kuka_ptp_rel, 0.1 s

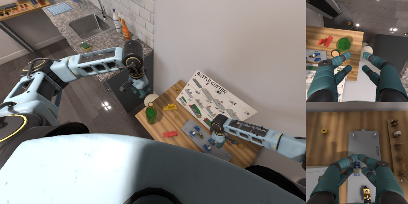R joints 48 58 -104 95 54 -77 -89, 266 -394 83, -30 -42 -85, -81 59 -1, 0, tips 19 -4 131, 19 9 130, -19 18 131, -19 -17 131. L joints 64 47 -70 124 -105 100 133, 377 138 354, 1 1 -100, 51 86 1, 26, tips 18 21 131, 19 -21 131, -19 -21 131, -19 20 131. Torso joints 944. Base. Camera 115 13 803, 44 10 -89, 22 -98 0

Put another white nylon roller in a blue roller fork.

R: PTP_REL {A1 -0.16, A2 -0.21, A3 -0.03, A4 -0.42, A5 -0.03, A6 0.25, A7 -0.07}
